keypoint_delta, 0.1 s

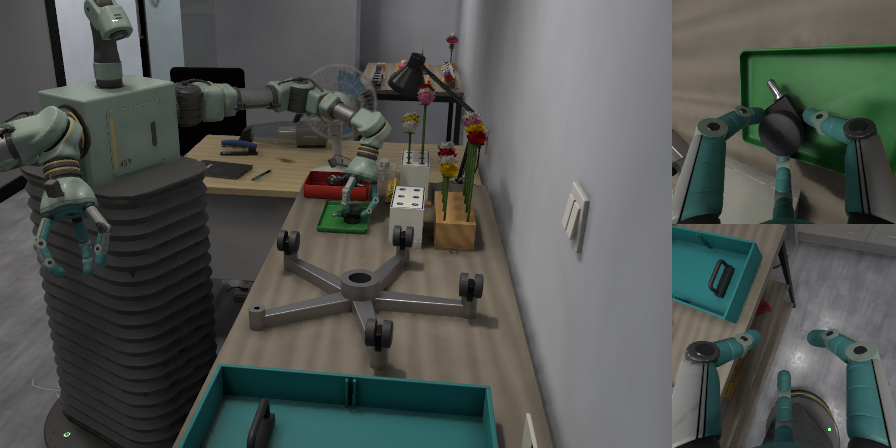R -421 512 1034, 27 82 -50, -88 42 21, 60, tips 0 -38 147, 33 19 147, -33 19 146. L 55 703 1783, -25 90 -36, -45 23 86, 47, tips 0 33 147, 29 -16 147, -25 -16 147. Base. Camera 742, 0 39 92, 100 -1 0

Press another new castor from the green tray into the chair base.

R500500500496502501504498499t500500499i500500500m500500500 L500500500508497485492505515t500474490i469517484m530519482 B500500500
